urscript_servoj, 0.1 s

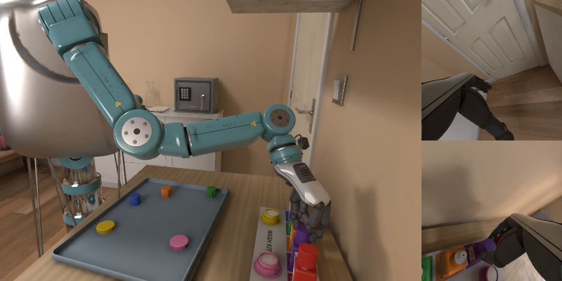R joints 27 33 6 73 -8 -89 72, 452 -595 112, 0 0 -100, 1 -100 0, 15, tips 15 26 124, 17 67 126, 6 45 63. L joints -25 52 -4 117 21 -44 35, 336 368 43, 0 0 -100, -100 0 0, 96, tips 15 12 123, 21 -106 124, 4 -106 125. Torso joints 382. Base. Camera 111 -915 419, 37 89 -28, 93 -38 2
servoj([0.4682, 0.5726, 0.1119, 1.2672, -0.1391, -1.5594, 1.2490]) # right
rq_move(215) # right
set_thumb([0.015, 0.026, 0.124]) # right
set_index([0.017, 0.067, 0.126]) # right
set_middle([0.006, 0.045, 0.063]) # right
servoj([-0.4297, 0.9002, -0.0757, 2.0456, 0.3657, -0.7748, 0.6089]) # left
rq_move(0) # left
set_thumb([0.015, 0.012, 0.123]) # left
set_index([0.021, -0.106, 0.124]) # left
set_middle([0.004, -0.106, 0.125]) # left
set_torso([0.382])
set_base([0.000, 0.000, 0.0000])

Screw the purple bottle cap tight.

servoj([0.4744, 0.5746, 0.1100, 1.2653, -0.1380, -1.5687, 1.2426]) # right
rq_move(212) # right
set_thumb([0.015, 0.024, 0.124]) # right
set_index([0.017, 0.067, 0.125]) # right
set_base([0.000, 0.000, 0.0002])
